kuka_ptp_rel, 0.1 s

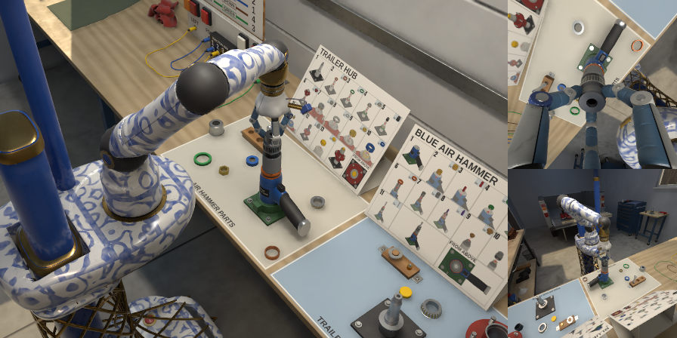R joints 75 43 87 117 133 -66 30, 440 -66 271, 3 1 -100, -100 -4 -3, 33, tips 0 -25 146, 22 11 145, -22 10 145. Torso joints 592. Base. Camera -284 -983 1231, 43 59 -68, 81 -58 0

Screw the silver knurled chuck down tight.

PTP_REL {A1 -0.68, A2 -2.57, A3 -2.27, A4 -0.14, A5 2.77, A6 1.71, A7 9.29}
GRIP(18.7)
